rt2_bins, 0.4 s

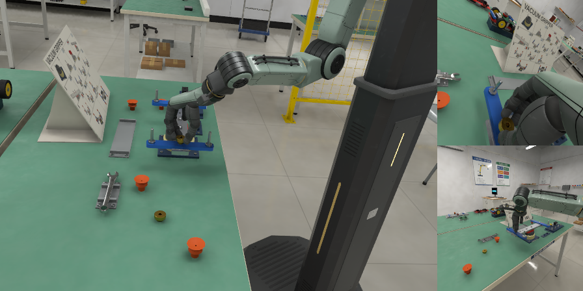R 170 498 922, 3 2 -100, 95 32 3, 18, tips 19 37 148, 31 75 150, 8 74 150, -13 51 68. Base. Camera -645 1004 1432, 69 -54 -48, -56 -82 11

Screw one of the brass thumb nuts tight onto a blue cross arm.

0 128 128 128 128 128 28 247 128 128 128 128 128 128 128 128 128 128 128 128 128 128 128
